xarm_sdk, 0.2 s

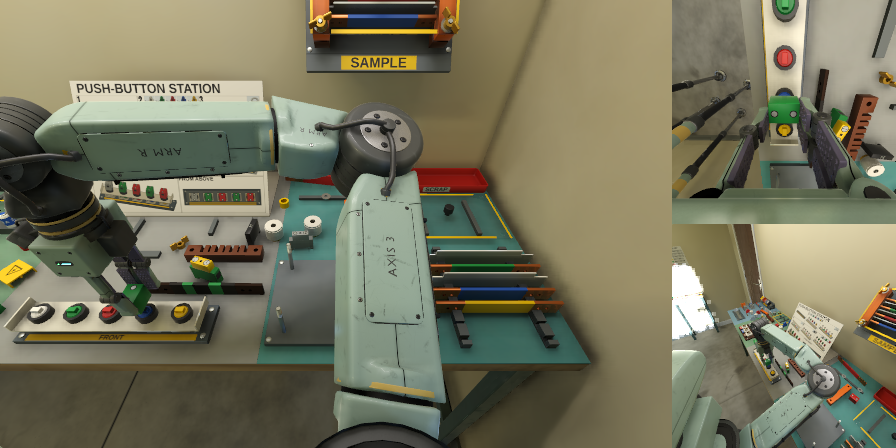R 352 410 101, 0 -1 -100, 93 38 0, 35. Base. Camera 232 32 484, 67 27 -69, 38 -93 0
arm.set_servo_cartesian([352.4, 410.4, 100.5, -179.8, 0.3, 112.2])
arm.set_gripper_position(246)
base.move(0.0, 0.0, 0.0)

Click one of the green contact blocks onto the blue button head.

arm.set_servo_cartesian([352.8, 410.8, 91.8, -179.8, -0.1, 112.2])
arm.set_gripper_position(180)
base.move(0.0, -0.2, 0.0)
